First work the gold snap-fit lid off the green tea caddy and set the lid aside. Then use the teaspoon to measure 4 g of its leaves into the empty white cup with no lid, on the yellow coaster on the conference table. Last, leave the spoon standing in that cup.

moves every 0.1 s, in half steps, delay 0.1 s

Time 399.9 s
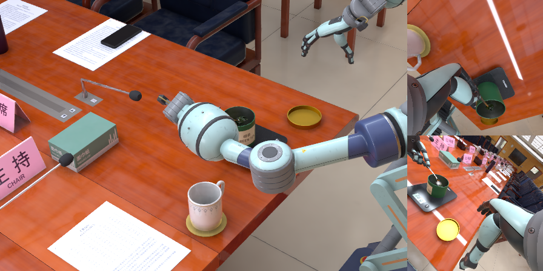C539 R577765668500600499408501540096t515479617i521615619m504616620r487615617e662718714 L497788617558533575509407535000t517459623i517448625m507455563r490456556e530744526

hold
hold
hold
L492492489509500491500
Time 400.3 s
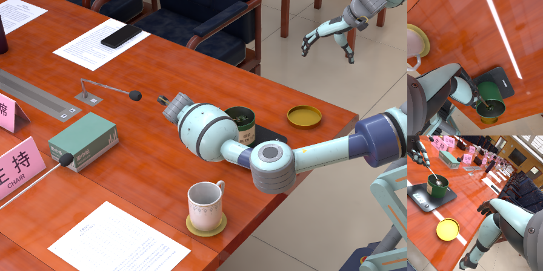C539 R577765668500600499408501540096t515479617i521615619m504616620r487615617e662718714 L497788617557533575509407535000t517459623i517448625m507455563r490456556e530744526

L485484480520500483500
L484482478522500482500
L487482480518500485500
L494486487511500490500
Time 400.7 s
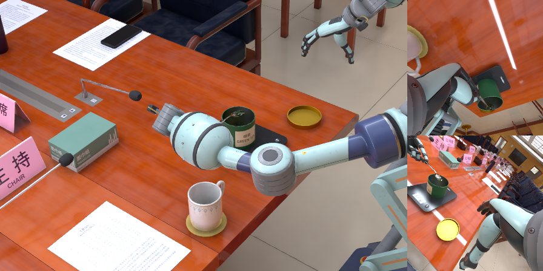C539 R577765668500600499408501540096t515479617i521615619m504616620r487615617e662718714 L493785614560517578498403523000t517459623i517448625m507455563r490456556e530746526

hold
hold
hold
hold
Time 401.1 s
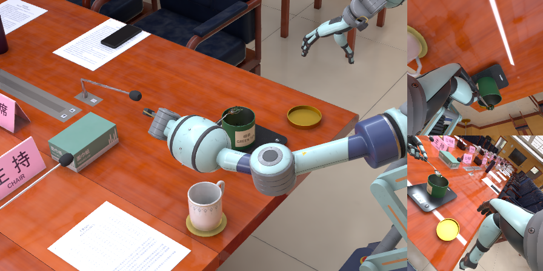C539 R577765668500600499408501540096t515479617i521615619m504616620r487615617e662718714 L493783613561513578495402520000t517459623i517448625m507455563r490456556e530746527

hold
hold
hold
hold
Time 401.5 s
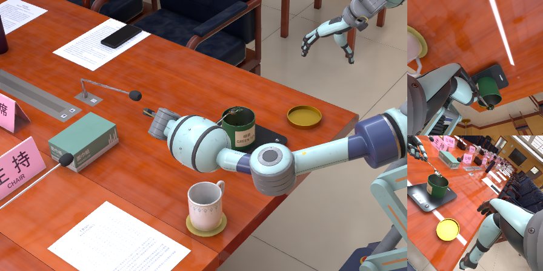C539 R577765668500600499408501540096t515479617i521615619m504616620r487615617e662718714 L493783613561513578495402520000t517459623i517448625m507455563r490456556e530746527

hold
L498498464500496500500
L491496431500492500500
L488496413500490500500
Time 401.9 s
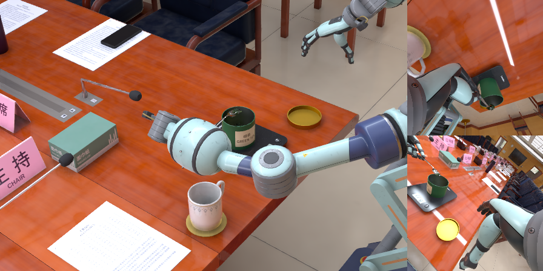C539 R577765668500600499408501540096t515479617i521615619m504616620r487615617e662718714 L492784608559514580495402521000t517459623i517448625m507455563r490456556e531746525

L490498408500490500500
L489496407500488500500
L488496409500488500500
L488498409500490502500
